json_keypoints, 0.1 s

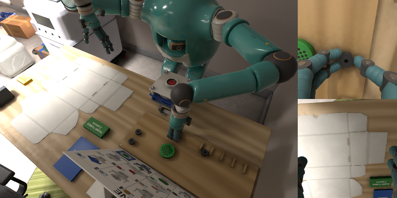R 439 -220 957, 0 0 -100, 0 100 0, 126, tips 0 -75 146, 12 74 147, -12 74 147. L 548 255 761, 0 0 -100, -100 0 0, 18, tips 0 18 146, 12 -17 147, -12 -17 147. Base. Camera 882 392 1406, -51 -40 -77, -55 83 -7
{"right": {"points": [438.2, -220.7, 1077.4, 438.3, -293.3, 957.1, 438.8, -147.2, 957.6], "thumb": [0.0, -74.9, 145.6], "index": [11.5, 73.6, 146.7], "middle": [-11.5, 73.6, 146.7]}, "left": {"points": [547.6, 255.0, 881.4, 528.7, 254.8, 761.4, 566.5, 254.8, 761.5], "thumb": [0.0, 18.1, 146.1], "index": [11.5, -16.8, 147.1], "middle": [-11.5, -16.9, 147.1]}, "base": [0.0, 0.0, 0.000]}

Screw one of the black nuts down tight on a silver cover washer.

{"right": {"points": [438.3, -220.7, 1077.3, 438.3, -293.3, 957.0, 438.8, -147.2, 957.6]}, "left": {"points": [547.6, 255.2, 881.3, 537.2, 254.9, 761.3, 558.2, 254.9, 761.3], "thumb": [0.0, 4.1, 140.1], "index": [11.5, -5.8, 143.1], "middle": [-11.5, -5.9, 143.1]}}
